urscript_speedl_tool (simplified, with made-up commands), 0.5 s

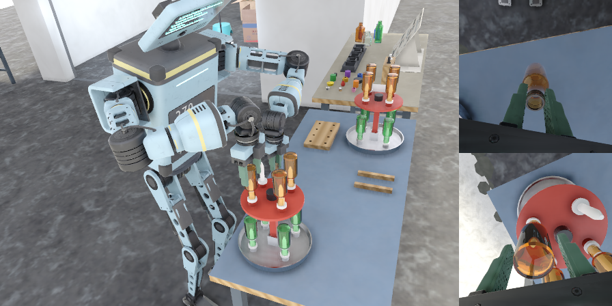R -9 677 916, 1 100 0, 56 0 83, 59. L 88 890 1250, -1 100 0, 75 1 66, 23. Base. Camera 995, -6 54 84, 99 11 0

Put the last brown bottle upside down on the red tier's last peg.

right: speedl(in_tool([0.000, 0.000, -0.030, 0.00, 0.00, 0.00]), a=5)
right: rq_move(117)
left: speedl(in_tool([0.001, 0.000, -0.031, 0.00, 0.00, 0.00]), a=5)
left: rq_move(254)
set_base([0.000, 0.000, 0.000])
